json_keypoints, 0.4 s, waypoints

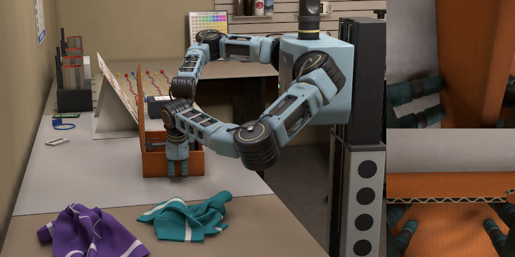R 415 -90 16, 0 0 -100, 0 100 0, 87, tips 19 -52 131, 19 51 131, -19 51 131, -19 -52 131. L 441 59 8, 0 -39 -92, 0 -92 39, 13, tips 19 16 107, 19 -13 104, -19 -12 105, -19 16 108. Base. Camera 458 1659 575, -4 -96 -26, -100 4 -2
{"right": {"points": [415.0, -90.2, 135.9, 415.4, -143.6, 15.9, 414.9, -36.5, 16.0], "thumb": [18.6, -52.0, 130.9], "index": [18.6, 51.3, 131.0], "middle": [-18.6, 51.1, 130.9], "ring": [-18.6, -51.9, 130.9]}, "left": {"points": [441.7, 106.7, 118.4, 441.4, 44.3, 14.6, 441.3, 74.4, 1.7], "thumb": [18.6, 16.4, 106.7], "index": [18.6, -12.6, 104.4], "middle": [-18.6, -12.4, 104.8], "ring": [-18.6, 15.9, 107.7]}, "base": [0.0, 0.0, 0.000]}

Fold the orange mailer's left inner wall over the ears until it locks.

{"right": {"points": [415.0, -91.4, 125.6, 415.0, -144.0, 5.7, 414.7, -39.0, 5.6], "thumb": [18.6, -50.1, 131.9], "index": [18.6, 51.2, 131.2], "middle": [-18.6, 47.3, 131.3], "ring": [-18.6, -51.0, 132.0]}, "left": {"points": [442.5, 108.2, 119.6, 442.2, 50.7, 13.8, 442.2, 69.0, 5.7], "thumb": [18.6, 10.6, 102.8], "index": [18.6, -4.5, 99.4], "middle": [-18.6, -4.2, 100.8], "ring": [-18.6, 2.9, 96.4]}, "base": [0.0, -0.1, 0.000]}
